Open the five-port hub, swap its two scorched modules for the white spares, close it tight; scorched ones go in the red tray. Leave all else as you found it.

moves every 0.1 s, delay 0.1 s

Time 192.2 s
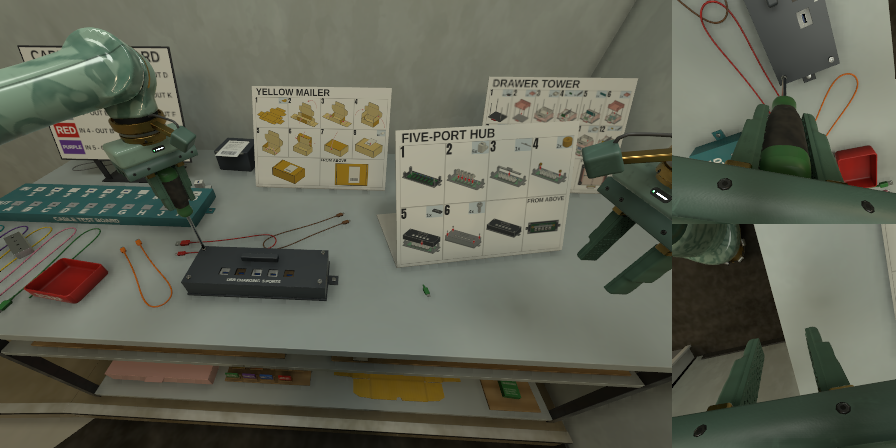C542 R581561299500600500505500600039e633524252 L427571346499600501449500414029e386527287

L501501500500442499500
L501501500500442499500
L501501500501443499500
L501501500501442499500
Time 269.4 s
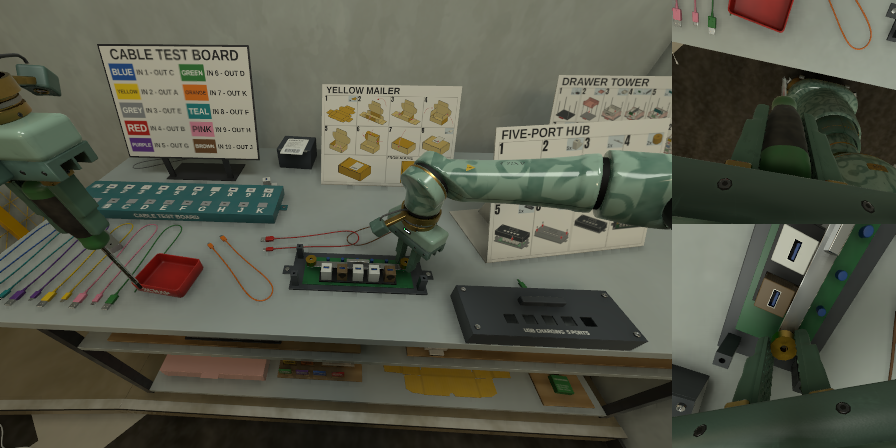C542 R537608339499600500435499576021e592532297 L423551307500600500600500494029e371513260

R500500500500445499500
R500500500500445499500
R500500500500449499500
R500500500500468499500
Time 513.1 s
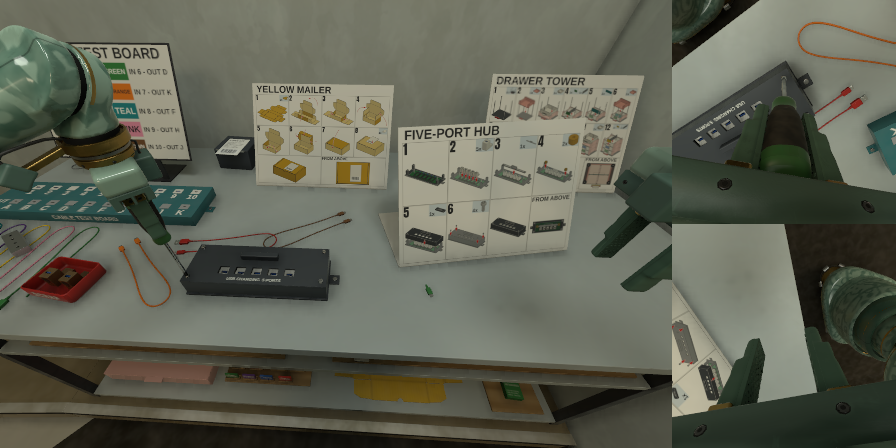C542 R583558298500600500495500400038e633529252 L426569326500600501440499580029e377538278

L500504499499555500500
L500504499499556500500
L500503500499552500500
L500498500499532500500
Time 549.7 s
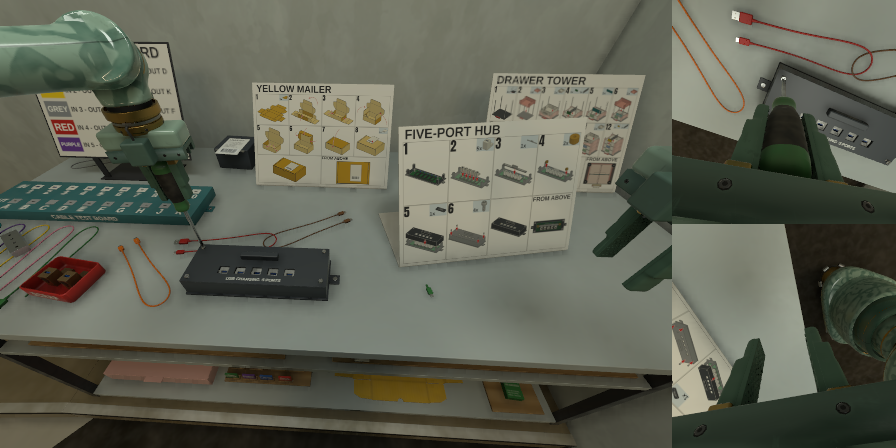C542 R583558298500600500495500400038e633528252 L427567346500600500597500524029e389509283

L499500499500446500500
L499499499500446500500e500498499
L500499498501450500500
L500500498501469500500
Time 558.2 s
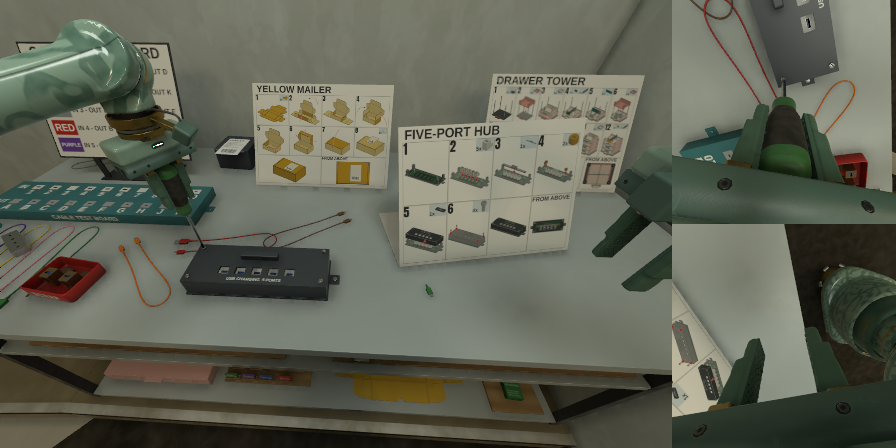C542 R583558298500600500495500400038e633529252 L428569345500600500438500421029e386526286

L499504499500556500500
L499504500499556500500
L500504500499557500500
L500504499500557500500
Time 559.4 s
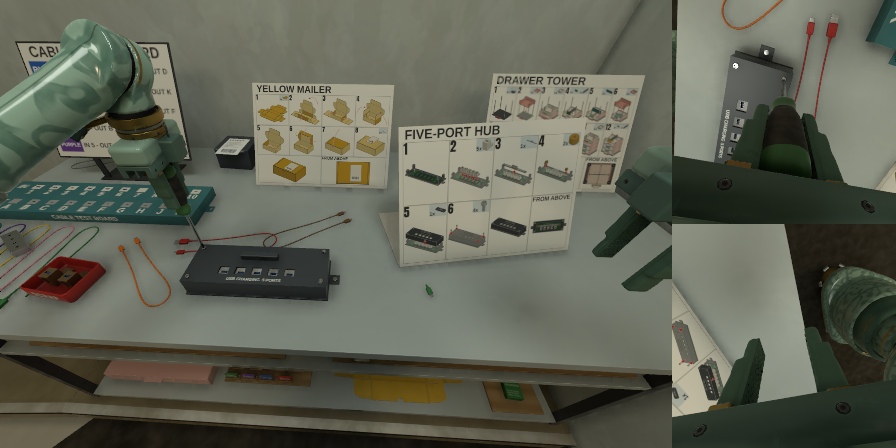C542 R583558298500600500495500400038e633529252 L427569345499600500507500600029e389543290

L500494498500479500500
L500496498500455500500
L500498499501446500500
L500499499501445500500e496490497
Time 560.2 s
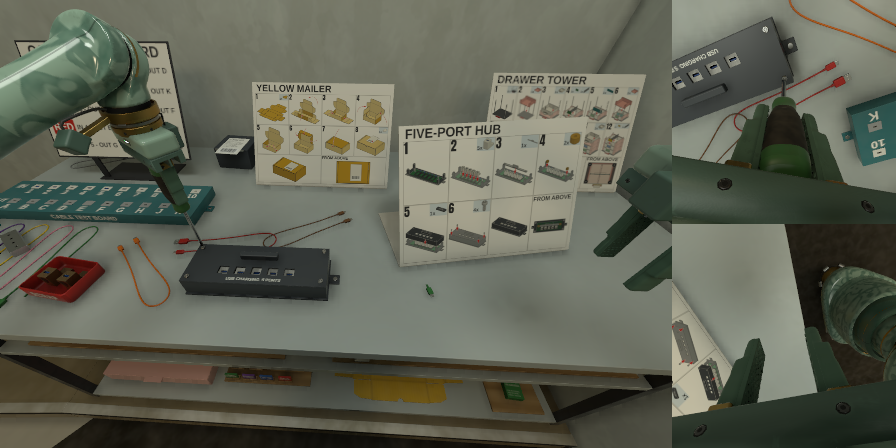C542 R583558297500600500495500400038e633528252 L428567344500600500414500551029e386534288

L501499500501445500500
L501499500501445500500
L500499500500445500500
L500499500500445500500
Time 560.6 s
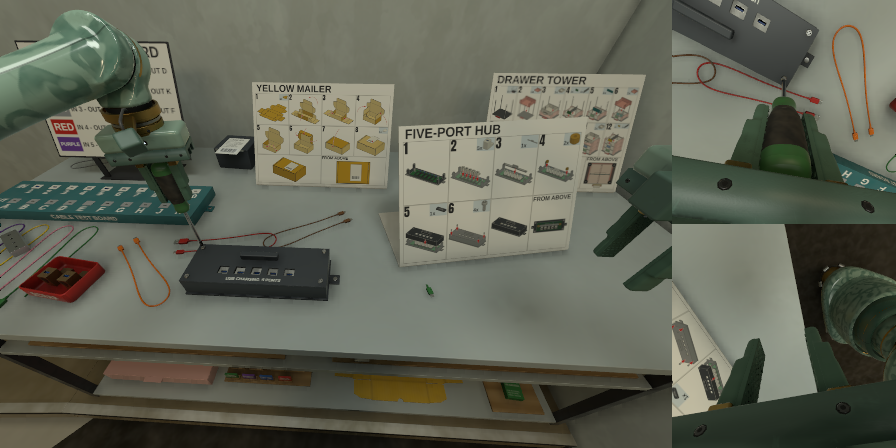C542 R583558297500600500495500400038e633528252 L428567344500600500405500467029e386528287

L501499500501445500500
L501499500501445500500
L500499500500445499500
L500499501500445499500
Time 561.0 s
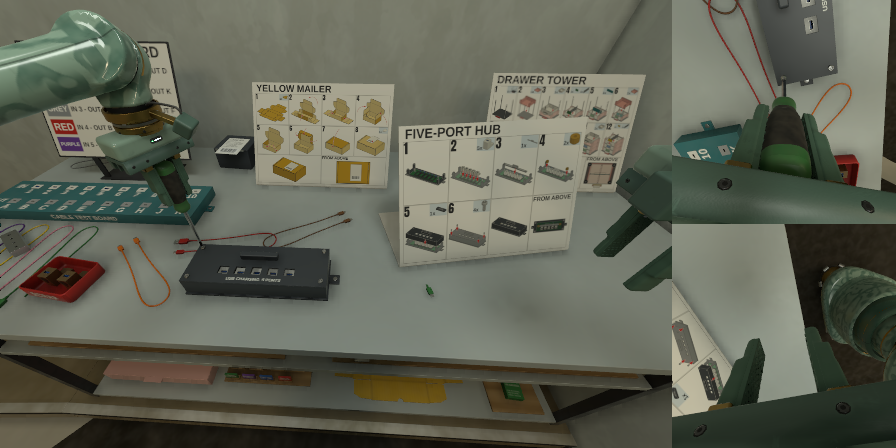C542 R583558297500600500495500400038e633528252 L428567345500600500462500407029e386522286

L500499501500445500500
L499499500500445500500
L499499500501445500500
L499499500501444500500e503485497
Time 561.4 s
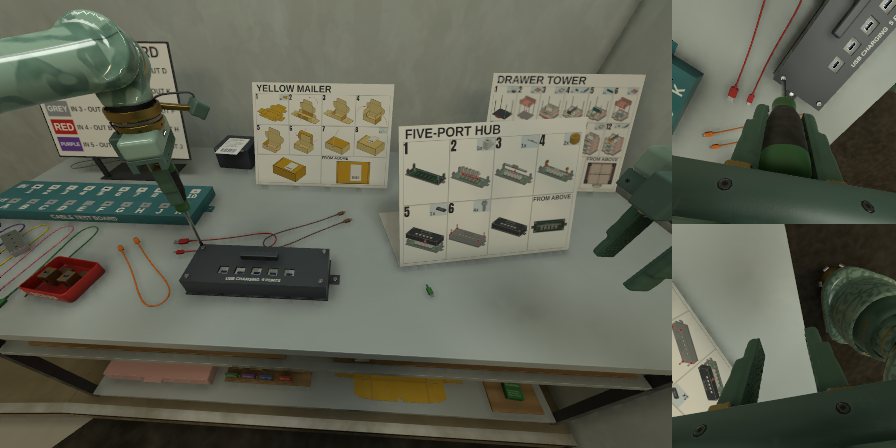C542 R583558297500600500495500400038e633528252 L428567345500600500545500411029e387517285

L499499500500445500500
L500499500500449500500
L500500499500468500500
hold
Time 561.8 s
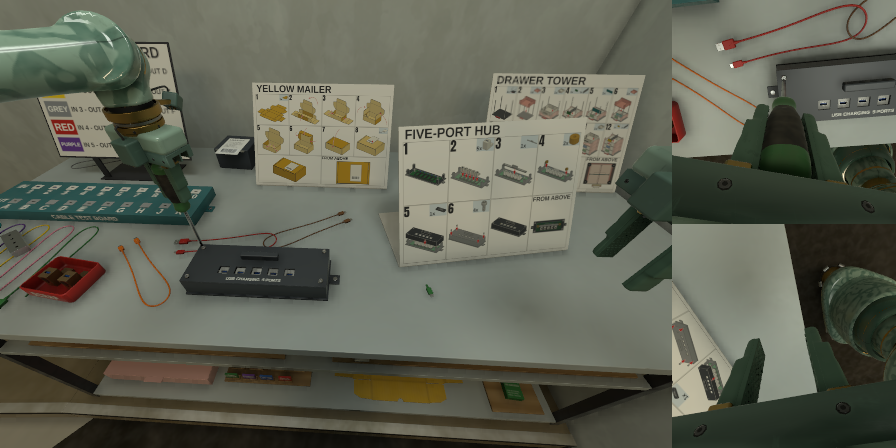C542 R583558298500600500495500400038e633528252 L427567346500600500596500473029e389512284

hold
L500499500500500500500
L500499500
hold
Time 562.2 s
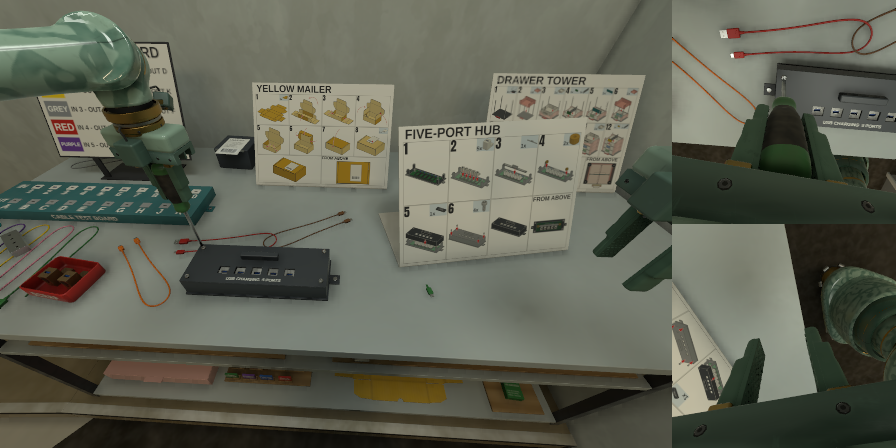C542 R583558297500600500495500400038e633528252 L427568346500600500598500483029e389511284

hold
L500500500
L500501500
L500502500
L500505499
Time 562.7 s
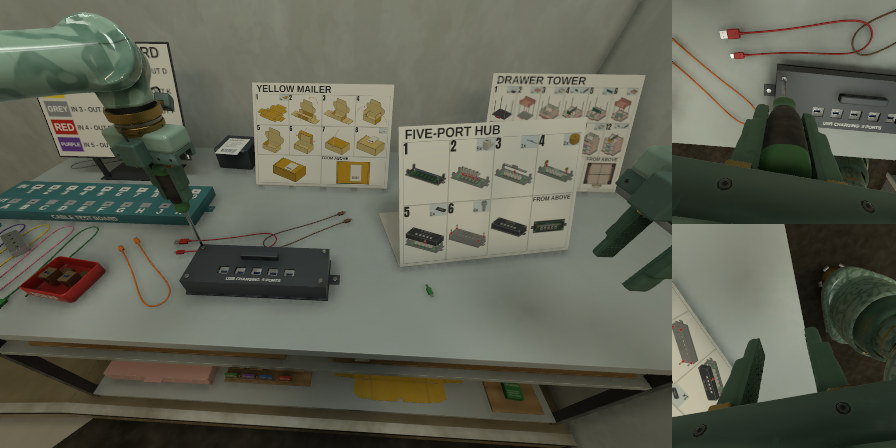C542 R583558297500600500495500400038e633528252 L427568346500600500598500483029e389511284

L500506499500503500500
L500504500500522500500
L500504500500542500500
L500504499500551500500e496511501
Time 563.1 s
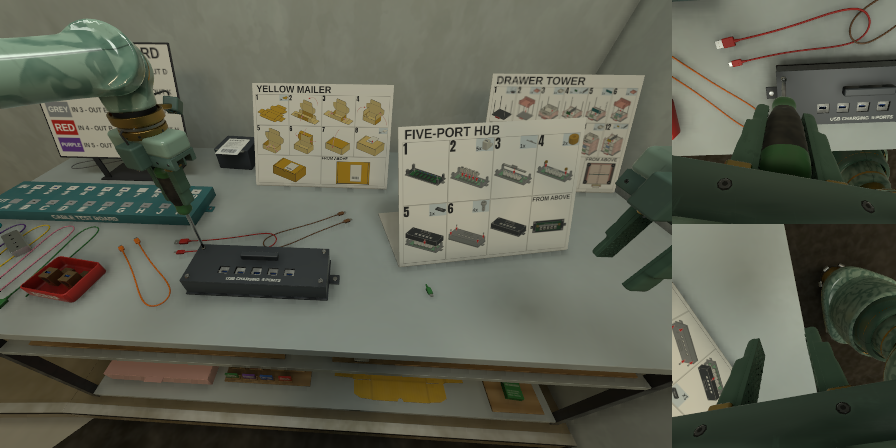C542 R583558298500600500495500400038e633529252 L428569346500600500592500460029e388513285

L500504499500553500500
L500504499500554500500
L500504499499553500500
L499504499499554500500
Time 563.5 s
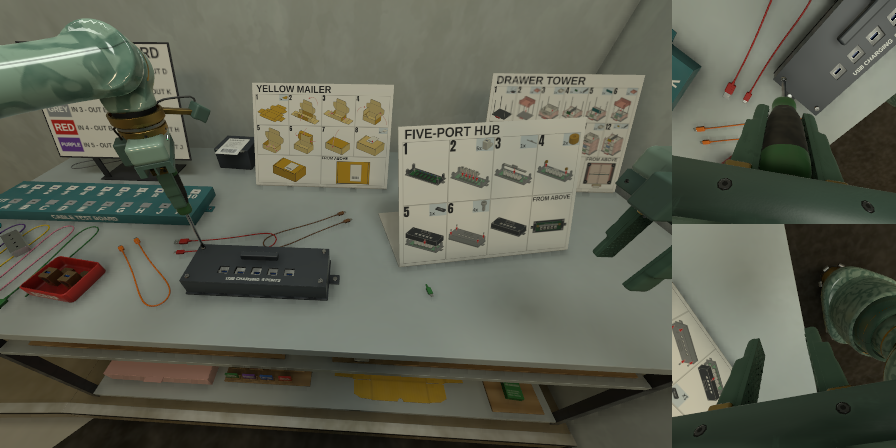C542 R583558298500600500495500400038e633529252 L428569346500600500535500406029e387518285

L499504498500554500500
L499504498500553500500
L499504499499550500500
L499504500499532500500
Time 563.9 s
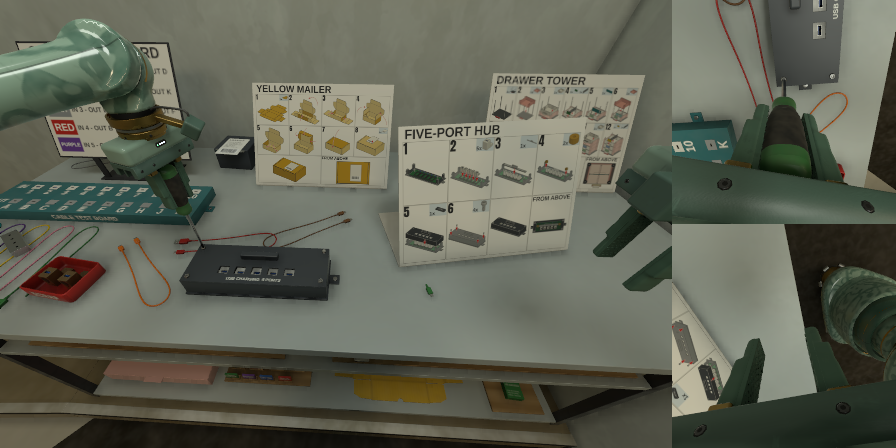C542 R583558298500600500495500400038e633528252 L428569345500600501457500410029e386523286

hold
hold
hold
L499504499500526500500
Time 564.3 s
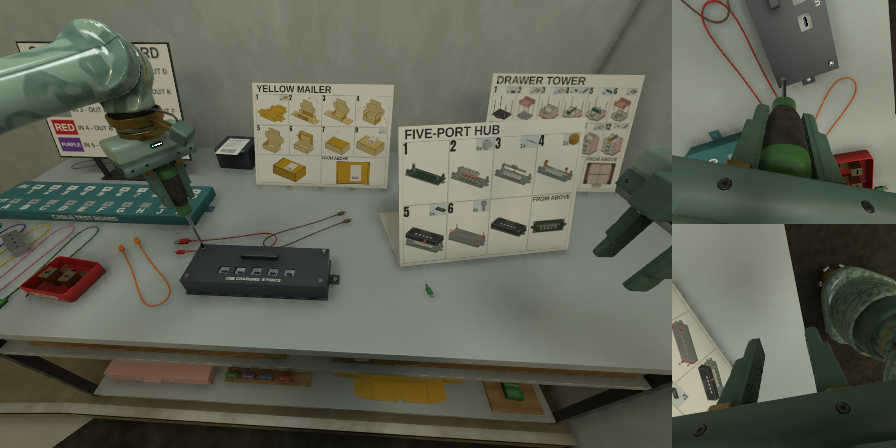C542 R583558298500600500495500400038e633529252 L428569345500600500442500418029e386525286

L499504499500551500500
L499504499500559501500
L499504499500556501500
L499504500500536500500
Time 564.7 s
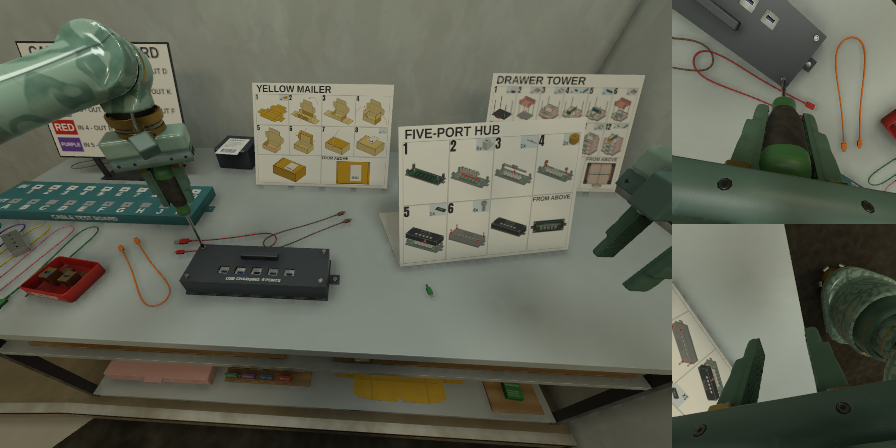C542 R583558297500600500495500400038e633529252 L428569345500600500404500472029e386529287

L499504500500515500500
hold
hold
L499488500
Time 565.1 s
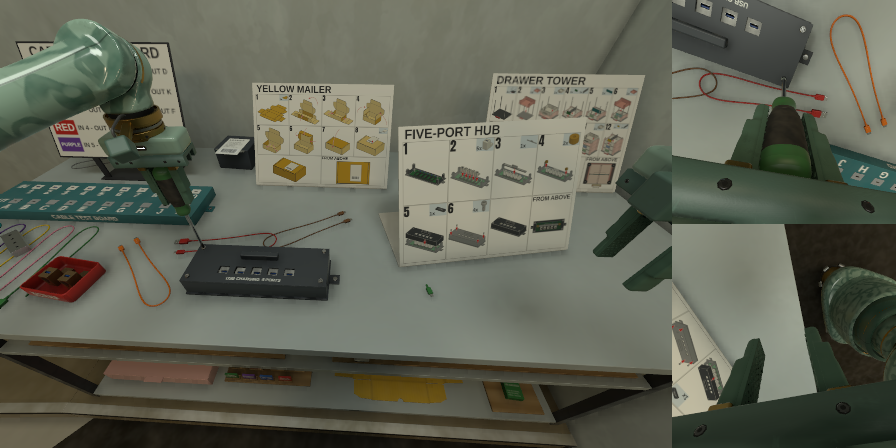C542 R583558298500600500495500400038e633529252 L428569345500600501400500492029e386531287

L501475500500499500500
L510467499501480500500
L521476496501458501500e511470503
L525490499500449500500
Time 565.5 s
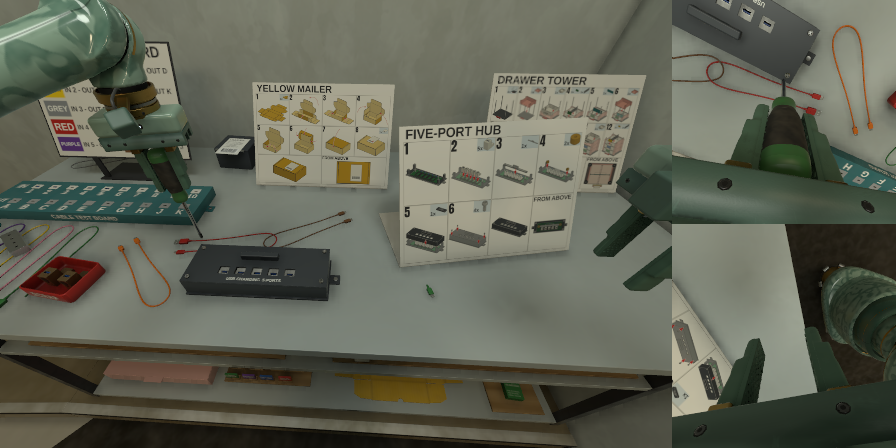C542 R583558298500600500495500400038e633529252 L431560345500600501404500470029e387525288

L527495501500447500500
L527497499500447500500
L528496497501447499500
L528497498501446499500
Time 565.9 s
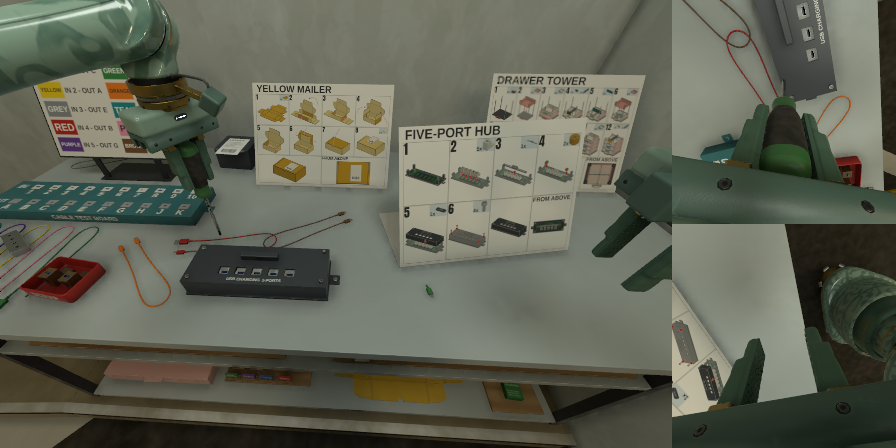C542 R583558298500600500495500400038e633529252 L442559344499600500456500410029e394515290

L527498499500446499500
L527499499500447500500
L528499498500447500500
L528498498501447499500e525477501
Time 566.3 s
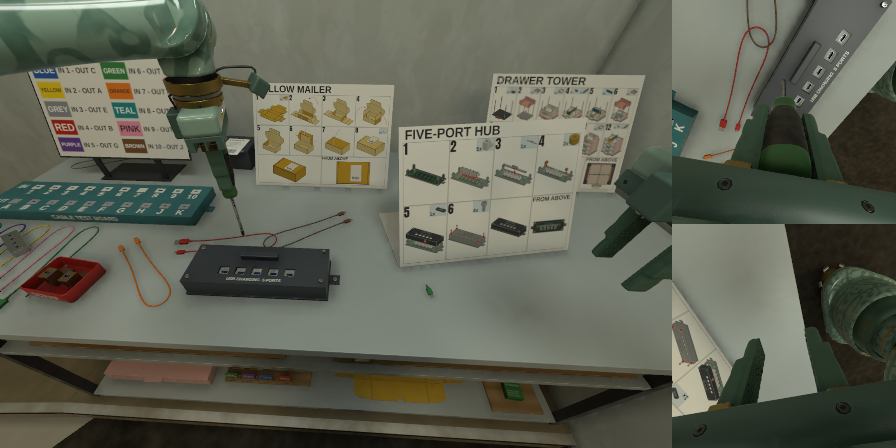C542 R583558298500600500495500400038e633529252 L455558344499600500536500407029e402506292

L527498499501447499500e524481501
L527499499501447500500e522492505
L527500499500447500500e521496506
L527500499500447499500e520498506
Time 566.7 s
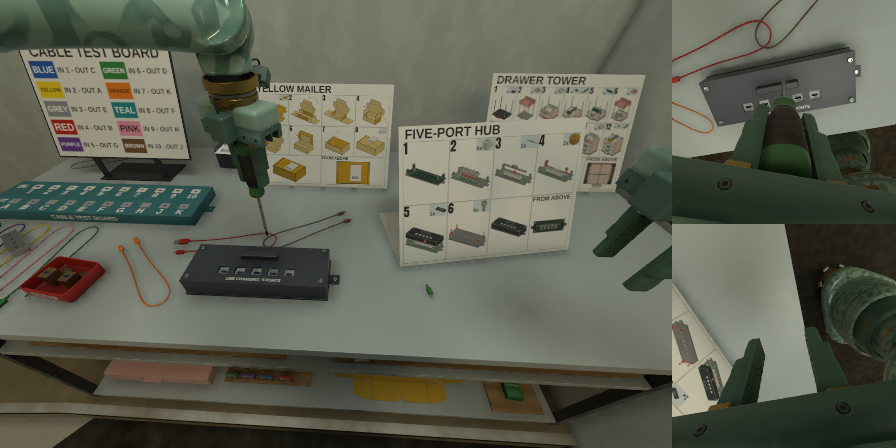C542 R583558297500600500495500400038e633528252 L467558343499600500593501463029e413499293

L528499498501446499500e520500507
L528500498501447500500e520502507
L527501499501447500500e519503506
L527503499501447499500e521501505
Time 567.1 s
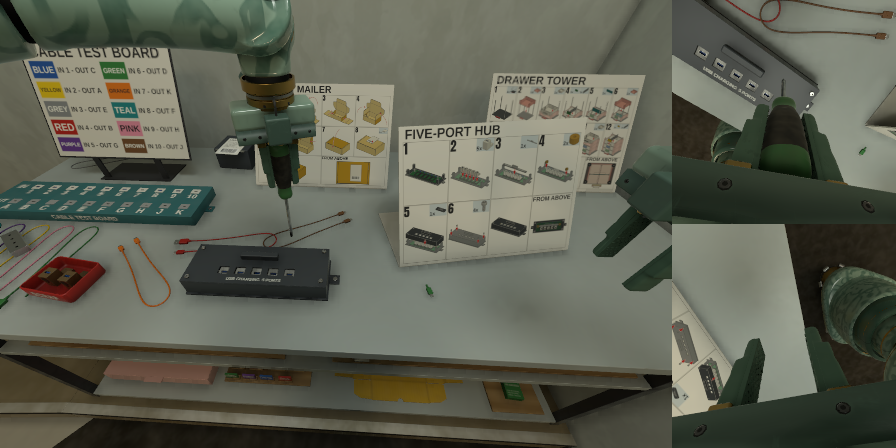C542 R583558298500600500495500400038e633528252 L480558343499600500590501543029e423499296

L527504499501447499500e525495501
L525506498501446499500
L522510498501450499500
L513512499500469500500
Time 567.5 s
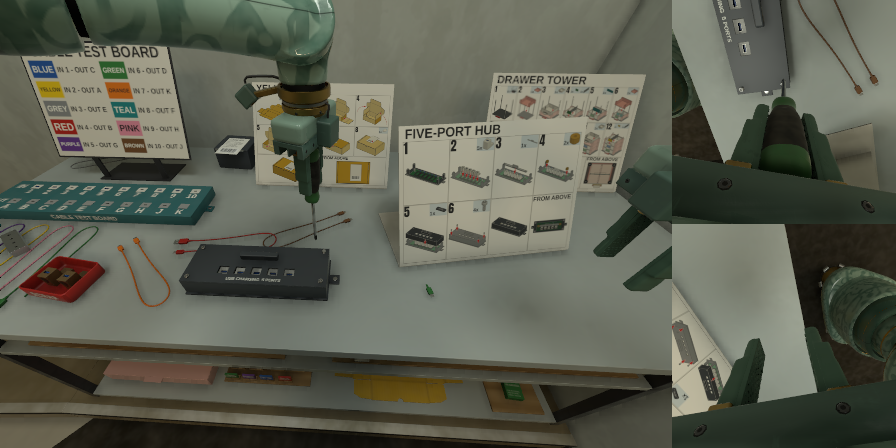C542 R583558297500600500495500400038e633528252 L491561342500600500530500595029e433497297

L504512500500490500500
L500507500
hold
hold
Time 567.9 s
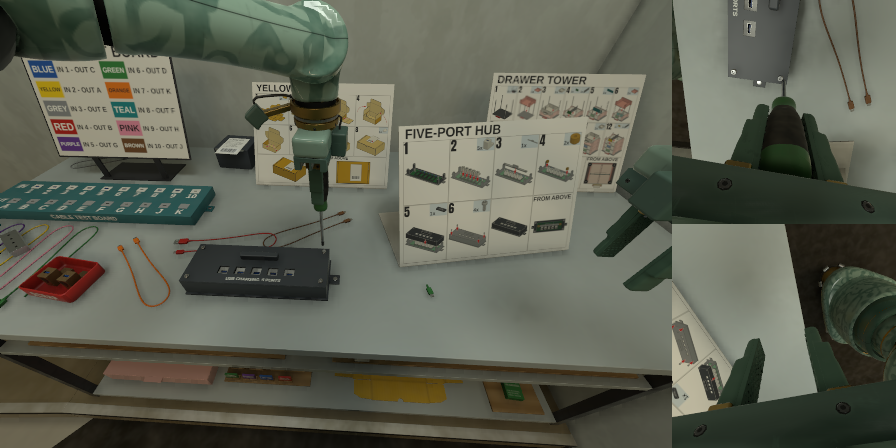C542 R583558297500600500495500400038e633528252 L493565343500600500513500599029e438497297

hold
L501503497
L501505495
L501505495
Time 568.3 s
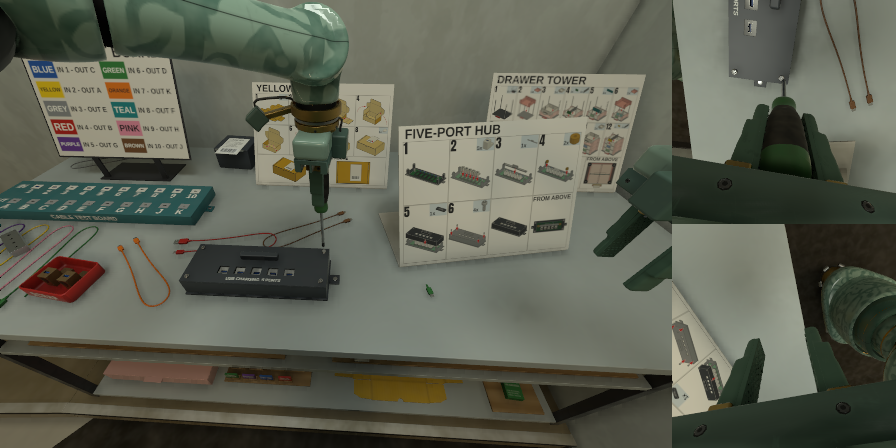C542 R583558297500600500495500400038e633528252 L494566342500600500513500599029e438497297

L500503498
L500504500
L500506500500504500500
L500504500500524500500
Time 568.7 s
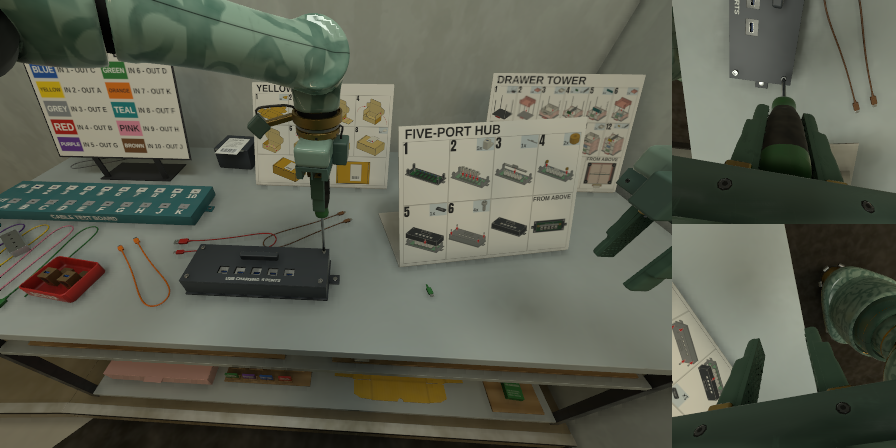C542 R583558297500600500495500400038e633528252 L494568341500600500514500599029e438497297

L500504500500546500500
L500504501499557500500
L500505501499558500500
L500505500499558500500
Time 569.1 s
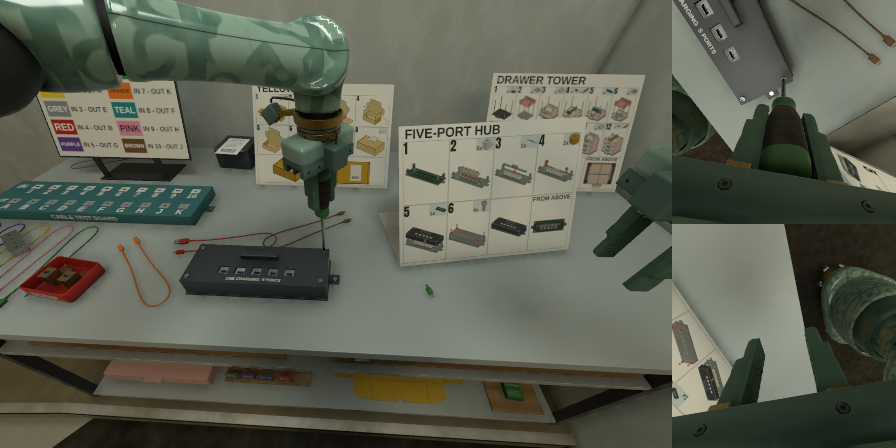C542 R583558297500600500495500400038e633528252 L494568342500600500574500567029e435503301

L501505500499559500500e494519507
L501505500499559500500
L501505499499559500500
L500505499499558500500
